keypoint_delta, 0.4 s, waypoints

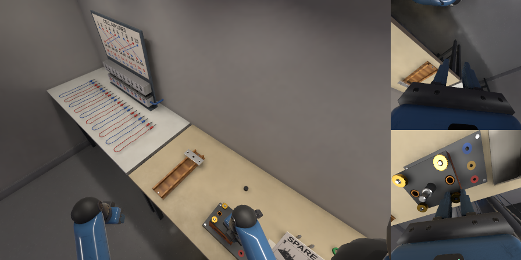R 152 831 178, 0 100 0, 62 0 -79, 23. L -308 764 219, 1 98 18, -100 1 0, 34. Base. Camera 1765, 0 74 67, 100 0 0

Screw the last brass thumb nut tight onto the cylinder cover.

R499500500533501499468501502 L500500500 B500500500
